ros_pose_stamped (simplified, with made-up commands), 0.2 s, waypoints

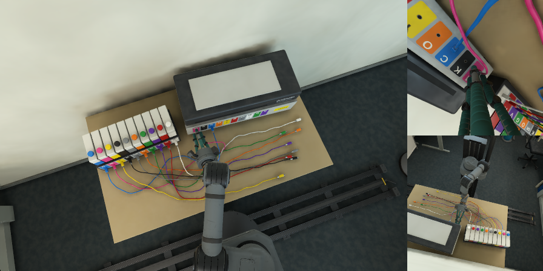R 663 19 70, 90 -3 -44, -44 1 -90, 25. Base. Camera 315 97 1303, 26 -8 -96, -32 -95 -1
pose: {position: {x: 0.6630, y: 0.0191, z: 0.0696}, orientation: {x: -0.592, y: 0.606, z: -0.383, w: 0.369}}
gripper: {position: 0.0254}
base: {forward: 0.0000, left: 0.0000, turn_left: 0.000}

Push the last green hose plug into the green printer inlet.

pose: {position: {x: 0.6621, y: 0.0194, z: 0.0688}, orientation: {x: -0.591, y: 0.606, z: -0.383, w: 0.369}}
gripper: {position: 0.0282}
